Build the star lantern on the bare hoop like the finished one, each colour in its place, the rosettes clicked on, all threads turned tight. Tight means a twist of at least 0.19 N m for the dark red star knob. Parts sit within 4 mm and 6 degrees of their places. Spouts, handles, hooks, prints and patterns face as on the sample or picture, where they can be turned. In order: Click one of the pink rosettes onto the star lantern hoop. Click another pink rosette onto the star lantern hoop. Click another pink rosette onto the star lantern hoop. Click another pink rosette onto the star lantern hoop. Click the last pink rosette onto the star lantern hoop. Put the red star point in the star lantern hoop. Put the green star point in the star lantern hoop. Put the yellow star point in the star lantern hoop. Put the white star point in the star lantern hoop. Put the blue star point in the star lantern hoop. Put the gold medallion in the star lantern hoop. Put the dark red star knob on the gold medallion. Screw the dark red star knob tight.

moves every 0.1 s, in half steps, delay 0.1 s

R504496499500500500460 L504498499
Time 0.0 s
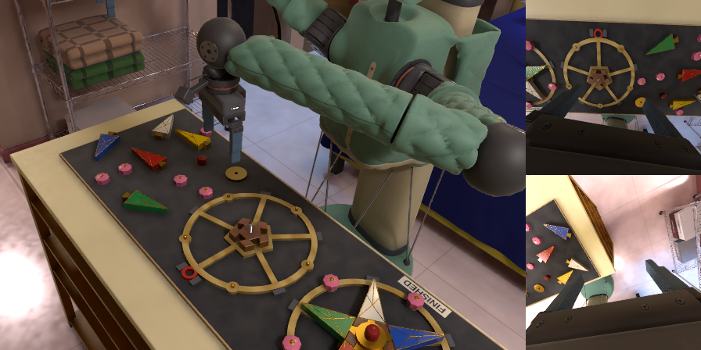C539 R392629593500600500451500587110e460595699 L483642451500600500451500587110e599607403

R505498497500500500460 L507498496
R506502490500500500460 L514498488
R508510475500502500463 L530498472
R514518455 L550498453
R521524435500504502500e478488450 L570498434e568526482
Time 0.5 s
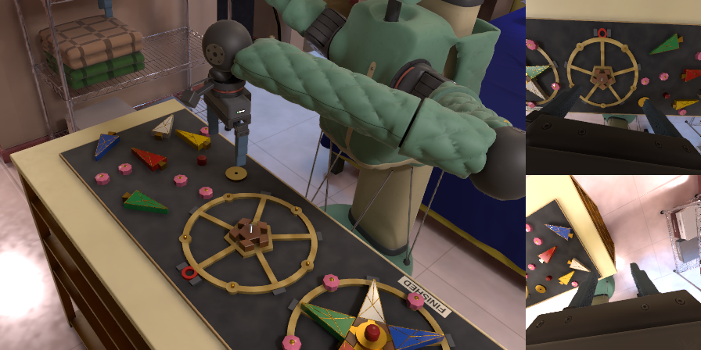C539 R393631590500600500452500588050e459595698 L487642447500600500451500587110e602608402

R526530420500506500500e475484438 L580496423e580528483
R526538411500506500500e471486431 L584496420e583532484
R526546411500506500500e468492427 L584498420e579536487
R526552411500506500500e468496426 L582498421e578538489
R524554414498506500500e468500426 L581498425e572536493
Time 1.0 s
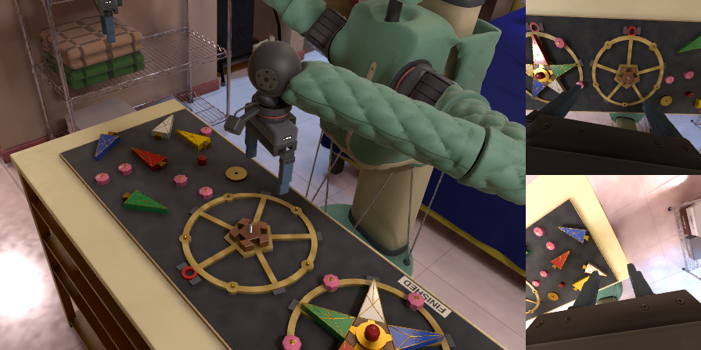C539 R399642568500600501456500590049e454592685 L508642427500600500451500587110e625616397

R524558412498506500500e469502421 L583496424e573536497
R526560413498506500500e470504417 L583496424e570536500
R526564413500506500500e469508413 L582496423e566538502
R524562414500506500500e469510413 L578496423e561536504
R524566414498506500500e470514409 L579496425e559536504
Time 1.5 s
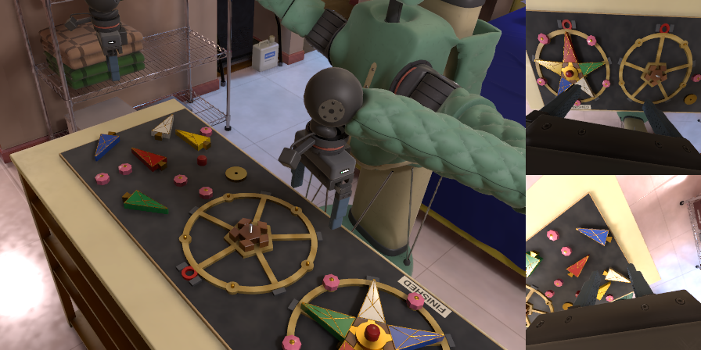C539 R406658544500600501461499592049e447591666 L530642406500600500451500587110e647627397

R523566416498506500500e474516408 L581496425e555534507
R523566416498506500500e475520403 L583496424e554534510
R524562414498506500500e476522403 L581496425e549532509
R524562414498506500500e480524400 L583496424
R522558421500506500500e483526403 L579498425
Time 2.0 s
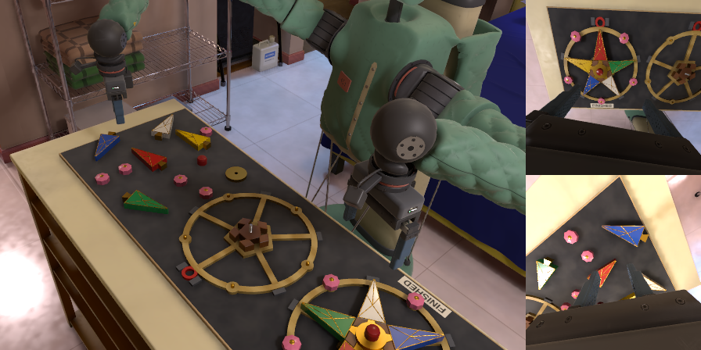C539 R412676521500600500467500594049e442594644 L551642385500600500451500587110e665637400

R518550438e487526419 L567496438
R511530462498502500500 L544494461
R507522480498502500500 L531494476e512498505
R506518482 L526494479e510488506
R506522482 L527496477e514492507
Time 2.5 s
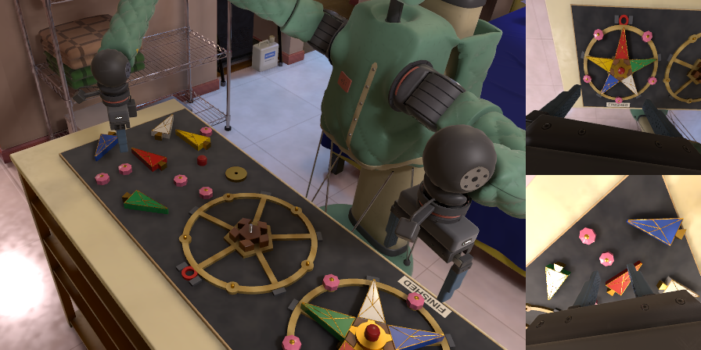C539 R416687508500600500469500595049e440598629 L565642372500600500451500587110e674642403

R506530484500502500500 L529498475e512496505
R505532488 L523496478e505494503
R503530495 L514496490e498490500
R500524502
R501514504498500500500
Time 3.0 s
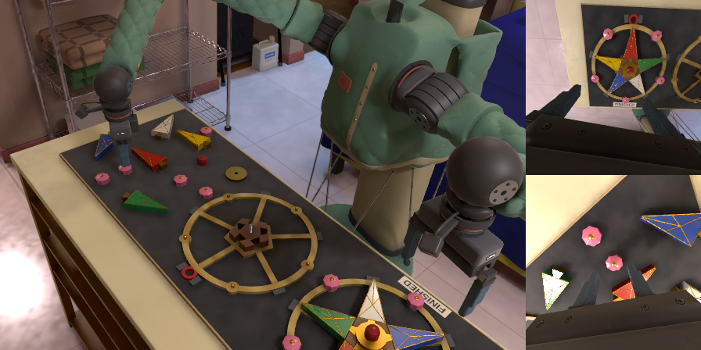C539 R417695504500600501470499595049e438601624 L570643367500600500451500587110e677642404

R501508504
hold
L500496502
hold
hold
hold
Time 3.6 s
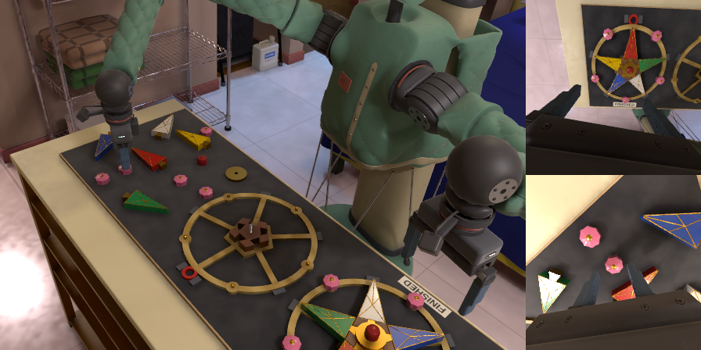C539 R417697504500600500470500595049e438603624 L570642367500600500451500587110e677642404

hold
R501496504 L501494506
R501494506 L501492506
L501492506
hold
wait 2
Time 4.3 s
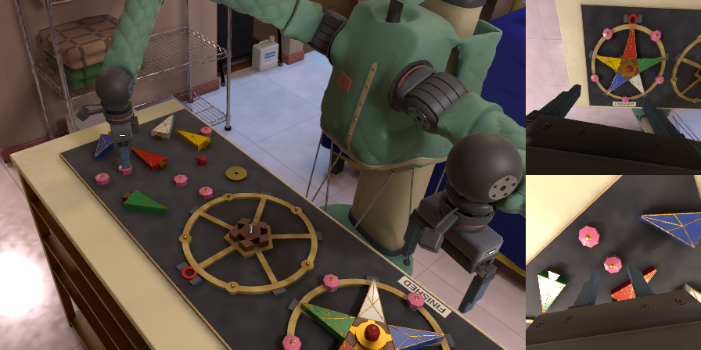C539 R417697505500600500470500595049e438602625 L570642367500600500451500587110e677642404

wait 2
R499508502500504500500
R499520502500506500500
R499528502
R500526502500502500500
R500518502
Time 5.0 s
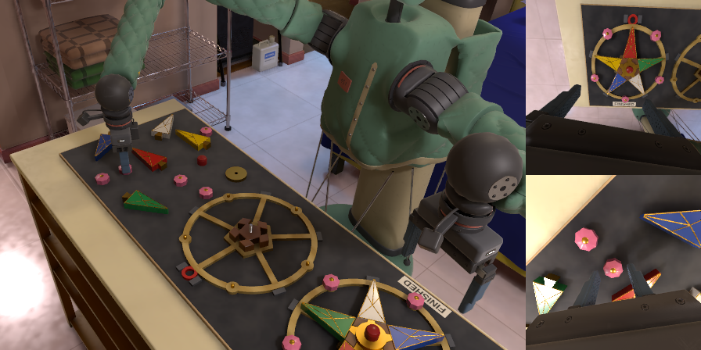C539 R417701505500600500473500596049e437604624 L570642367500600500451500587110e677642404

R500510502
hold
hold
R501496504500500500478
hold
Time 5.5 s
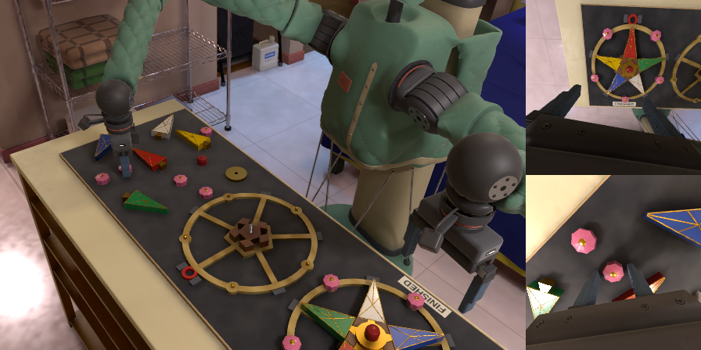C539 R417704505500600500473500596049e437606623 L570642368500600500451500587110e677642404

hold
hold
hold
R500498502498500500492
hold
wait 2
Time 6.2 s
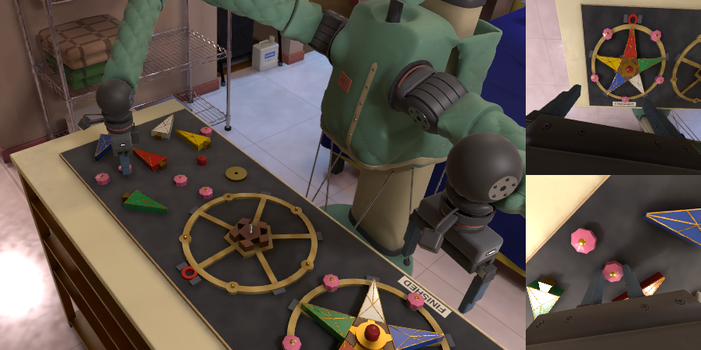C539 R417703505500600500473500596032e437606623 L570642367500600500451500587110e677642404

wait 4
R502488501
R502474500e504492485
R503458497
R508450492
R524454473
R540464451
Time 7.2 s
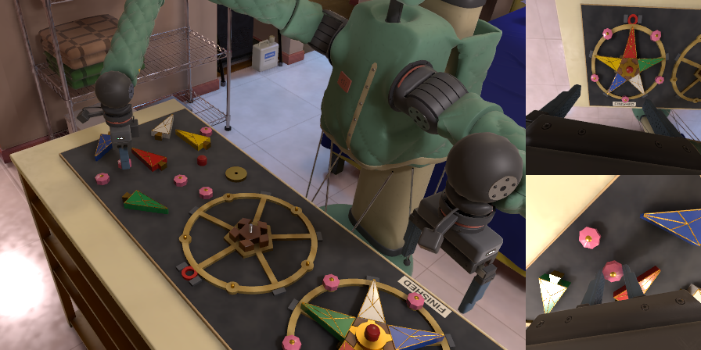C539 R417697503500600500473500596032e438602623 L570642367500600500451500587110e677642404

R555480429502498500500e513494419
R564492417e516498404
R570496413500498500500e517504401
R570498413e518510405
R570496415e522510402
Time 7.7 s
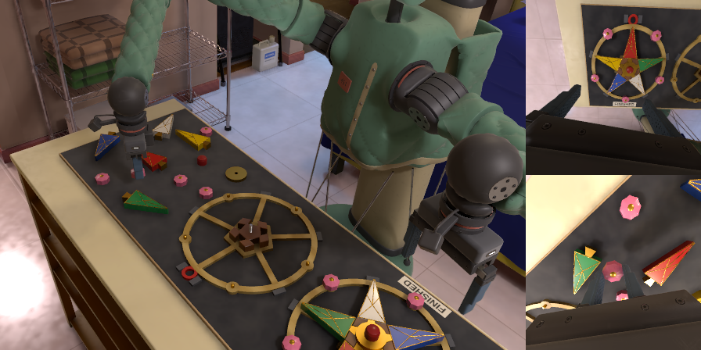C539 R430692487500600501473499596032e442599606 L570642367500600500451500587110e677642404

R568496416498498500500e524512402
R570496413e527516399
R567498412e531520400
R568498414e535522399
R566498416500498500500e536524403
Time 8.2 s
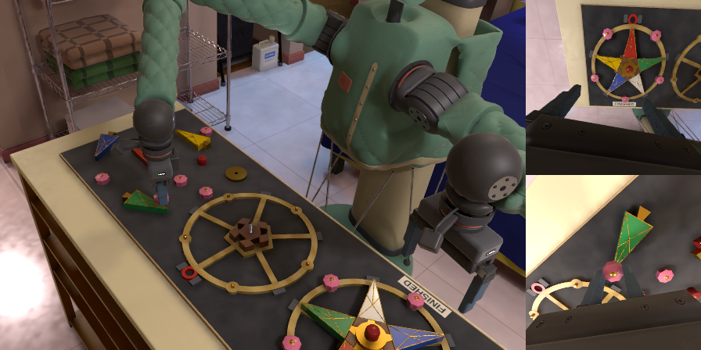C539 R449692462500600500471500596032e449599584 L570642367500600500451500587110e677642404

R559500428e535524413
R548504443
R532510463
R516512480
R507514494
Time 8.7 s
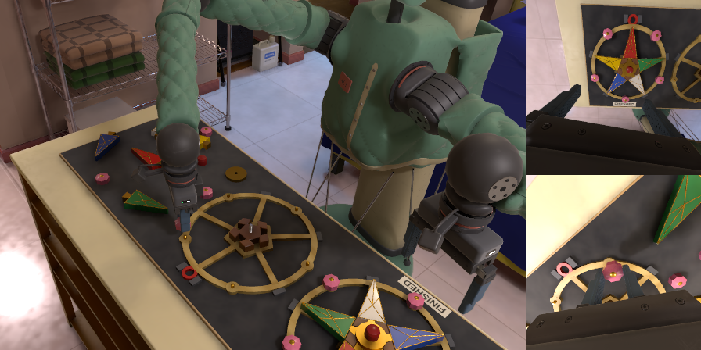C539 R463694444500600501470499596032e457602567 L570642367500600500451500587110e677641404

R502510501
R500504502
R500498502
hold
hold
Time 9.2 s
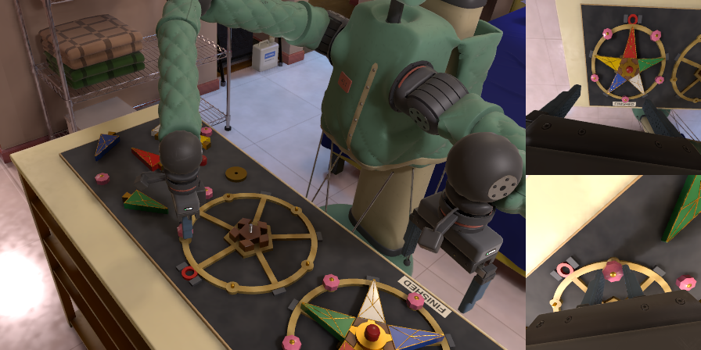C539 R464696443500600501470500596032e457604565 L570642368500600500451500587110e677641404

hold
hold
hold
R501496504
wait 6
R499500502498498500500
R499504502
R500510502500498500500
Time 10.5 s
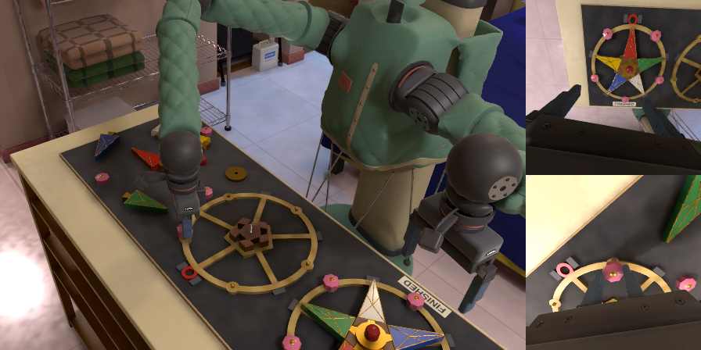C539 R464697443500600500470500595032e457604565 L570642367500600500451500587110e677641404

R500512502
R500512502
R500512502
R501514504
R501516504
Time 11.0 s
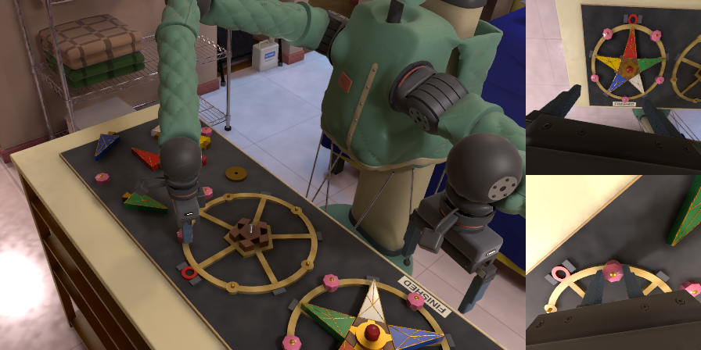C539 R464701443500600500469500595032e456606564 L570642367500600500451500587110e677641404

R501516504
R500520502
hold
hold
R500512502
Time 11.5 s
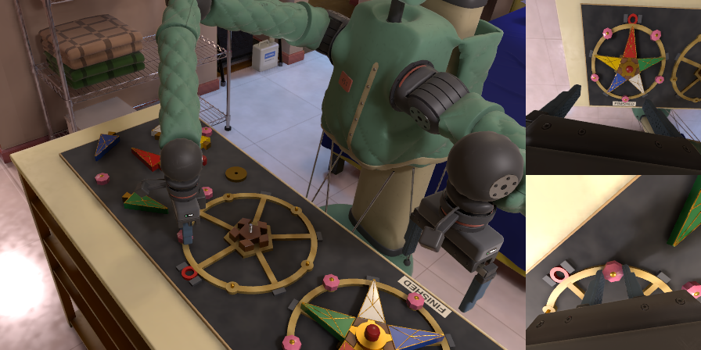C539 R464701443500600500469500595032e456608564 L570642368500600500451500587110e677641404

R500504502e507508486
R500498502
R500494502
hold
hold
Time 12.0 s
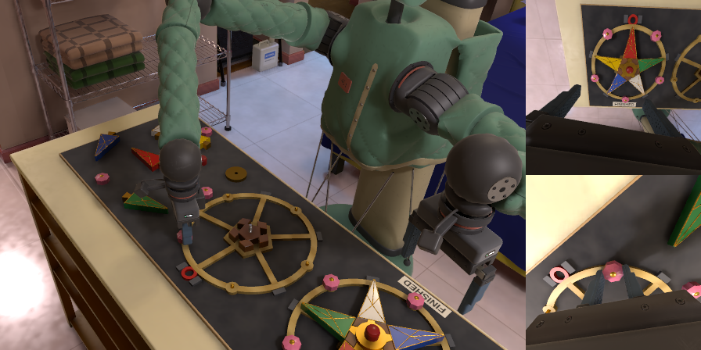C539 R464701443500600500469500595032e457607564 L570642367500600500451500587110e677641404

hold
R503494503
R505494503
R505494503
hold
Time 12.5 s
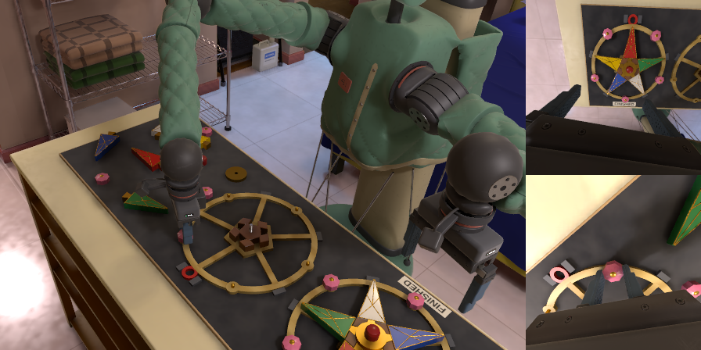C539 R464701443500600500469500595032e457606564 L570642367500600500451500587110e677642404

hold
hold
R500496502500500500511
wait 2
R501496504
R501490504
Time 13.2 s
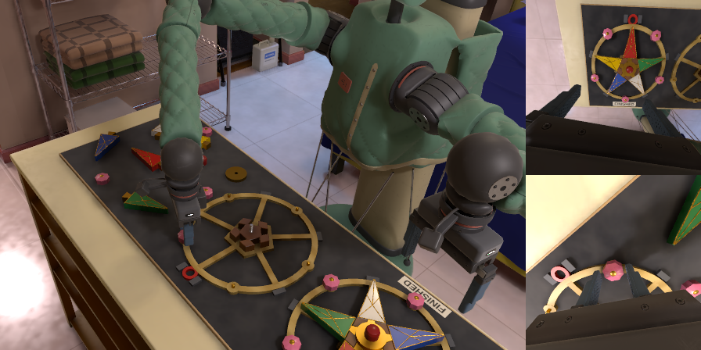C539 R464701443500600500469500595043e457606564 L570642367500600500451500587110e677642404

R501480504
R499468504
R494456508
R478452522500498500500
R458456539500494500500
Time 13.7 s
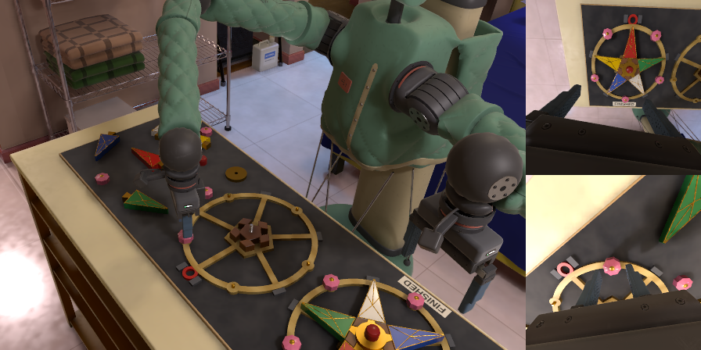C539 R463694444500600500469500595043e457604566 L570642367500600500451500587110e677642404

R437468556500490500505e475500543
R426482567500488500500e469506551
R420492571500488500500e468514553
R417498574500488500500e466520556
R419498573500488500500e470520553
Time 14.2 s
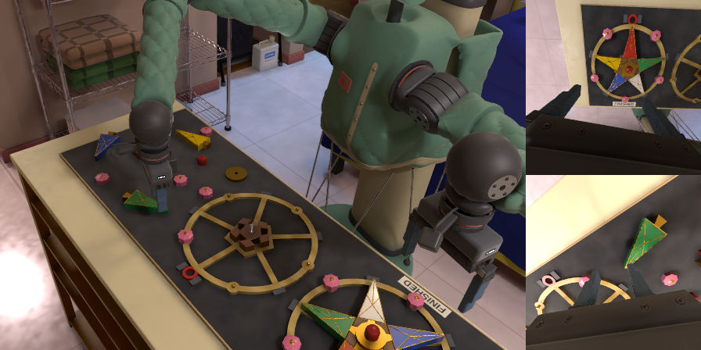C539 R445689459500600500460500592048e450601581 L570642368500600500451500587110e677641404

R420496571500488500500e473520550
R421496573500488500500e475520549
R419498573500488500500e475522549
R419498573500488500500e476524547
R420500571500488500500e480526544
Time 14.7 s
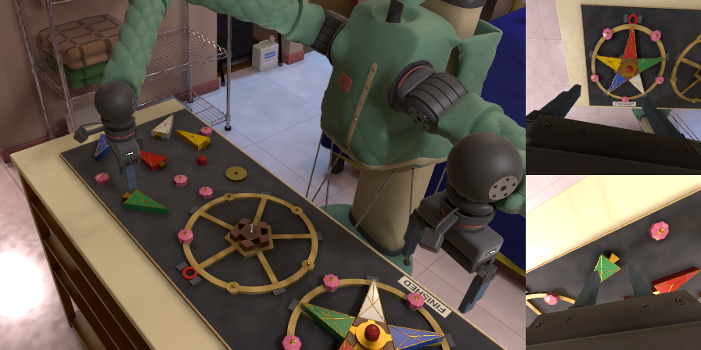C539 R426689476500600500451500587048e442603599 L570642367500600500451500587110e677642404

R426506567500490500500e480530538
R433514562500490502500e482528529
R450522547500492502500e485530516
R467524533e490526502
R482522519500498500500
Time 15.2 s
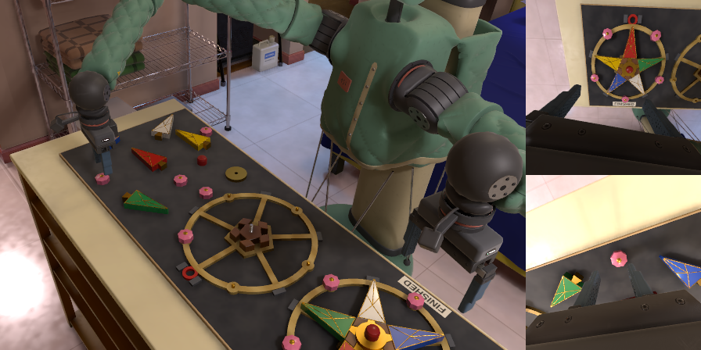C539 R406693492500600500443500582048e437608612 L570642368500600500451500587110e677642404

R492516508
R499510504
R502504501
hold
hold
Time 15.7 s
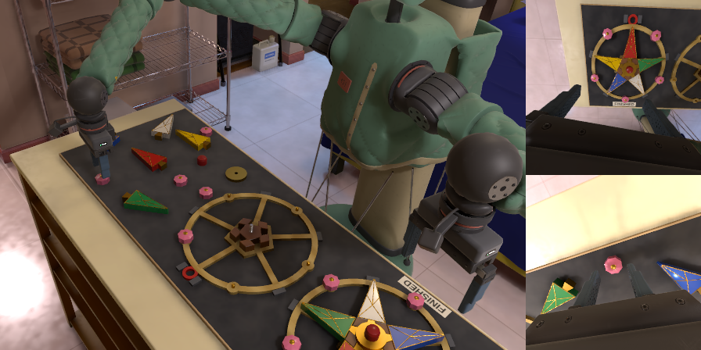C539 R404697493500600500442500582048e436610613 L570642367500600500451500587110e677642404

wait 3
R499498502
hold
hold
R500498502
hold
R500500502
R500508502500502500500
R501518504
